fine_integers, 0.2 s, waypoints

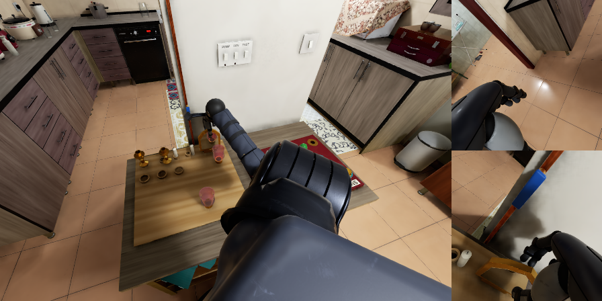R 475 -612 148, 0 0 -100, 71 -71 0, 39, tips 15 20 125, 24 74 125, 6 74 125, -10 40 66, -22 40 59. L 399 340 297, 0 0 -100, -98 -20 0, 96, tips 15 12 123, 21 -106 124, 4 -106 125, -13 -107 122, -28 -104 102. Base. Head -61 47. Camera 88 -70 726, 33 -60 -73, -88 -48 0
47458,-61158,14845,-29000,-11992,24,3882,1513,2015,12452,2395,7423,12546,599,7371,12536,-980,4020,6577,-2176,3954,5920,39949,33983,29716,24289,-19879,-13,9600,1511,1200,12309,2107,-10566,12423,400,-10620,12530,-1251,-10690,12154,-2811,-10439,10221,0,0,0,-10729,8215

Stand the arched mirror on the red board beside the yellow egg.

47495,-61164,13701,-29044,-11996,21,2947,1518,2474,12454,2394,6896,12545,597,6840,12527,-974,4048,6516,-2128,3950,5860,39956,33994,29709,24288,-19879,-13,9600,1511,1200,12309,2106,-10565,12424,400,-10619,12530,-1251,-10689,12154,-2811,-10439,10221,-1,-2,1,-10725,8214
